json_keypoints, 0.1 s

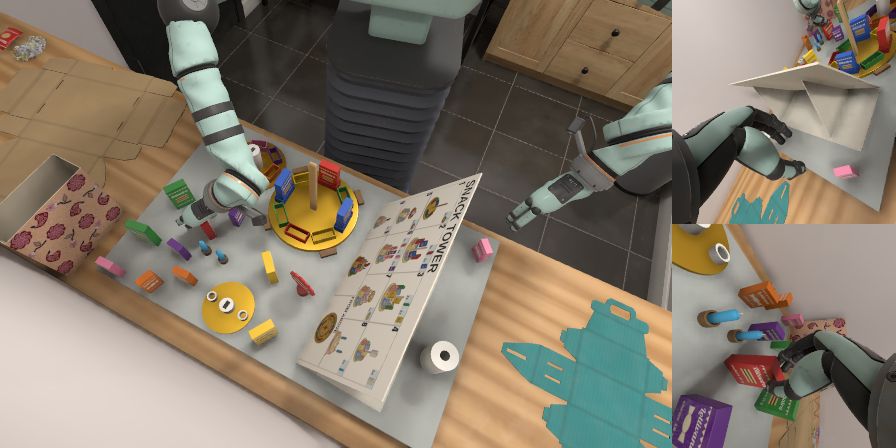R 528 -341 93, -35 -35 -87, 70 -71 1, 21, tips 13 22 105, 20 54 106, 5 56 106. L 461 289 241, -1 0 -100, -71 71 0, 36, tips 13 -15 105, 21 -63 106, 5 -64 106. Base. Camera 831 -9 825, -43 -5 -90, -20 98 4
{"right": {"points": [570.3, -298.8, 197.0, 513.9, -326.7, 92.8, 542.8, -355.8, 93.0], "thumb": [12.6, 21.8, 104.7], "index": [20.2, 54.5, 106.1], "middle": [5.2, 56.2, 105.7]}, "left": {"points": [461.4, 289.7, 360.6, 440.9, 309.2, 240.7, 480.7, 269.6, 240.6], "thumb": [12.9, -14.8, 104.8], "index": [20.6, -63.5, 105.7], "middle": [4.8, -63.6, 105.5]}, "base": [0.0, 0.0, 0.000]}

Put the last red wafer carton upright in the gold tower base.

{"right": {"points": [570.5, -298.6, 186.6, 518.2, -330.4, 82.3, 539.4, -351.7, 82.5], "thumb": [12.6, 26.8, 104.7], "index": [20.2, 46.5, 106.1], "middle": [5.2, 50.2, 105.7]}, "left": {"points": [461.5, 289.6, 360.6, 441.0, 309.2, 240.7, 480.8, 269.4, 240.5], "thumb": [13.1, -15.2, 104.8], "index": [20.5, -63.0, 105.7], "middle": [4.8, -63.7, 105.5]}, "base": [0.0, 0.1, 0.000]}
